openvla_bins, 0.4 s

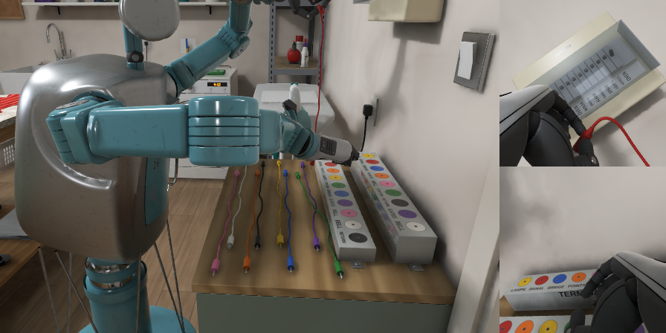R 209 -17 908, 22 28 93, 96 11 -26, 10, tips 17 29 106, 18 65 108, 7 44 75. L 185 -387 922, 69 72 5, -70 64 30, 1, tips 17 -34 106, 18 -57 108, 6 -44 65. Base. Camera 436, 0 -93 -37

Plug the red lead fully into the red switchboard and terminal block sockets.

116 129 128 128 128 128 27 128 128 128 128 128 128 128 128 128 121 129 128 128 128 128 0 128 128 128 128 128 128 128 128 128 128 128 128
